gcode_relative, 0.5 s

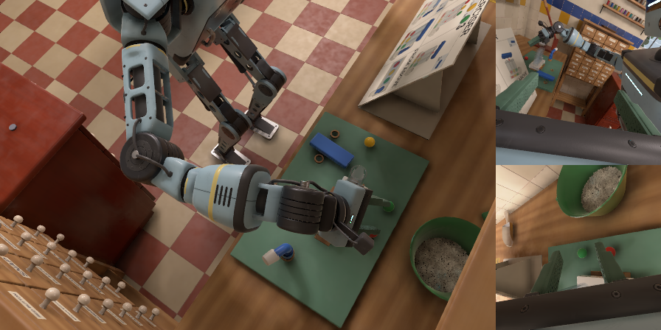R 697 -322 936, 52 53 -67, 19 -84 -51, 48. L 404 265 1110, 4 -100 -7, -98 -5 18, 110. Base. Camera 684 -595 1674, -32 27 -91, 80 59 -11

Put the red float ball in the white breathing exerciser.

T1 G91 G1 X13.2 Y7.2 Z-19.7 A-12.4 B12.7 C-12.0 S47.6
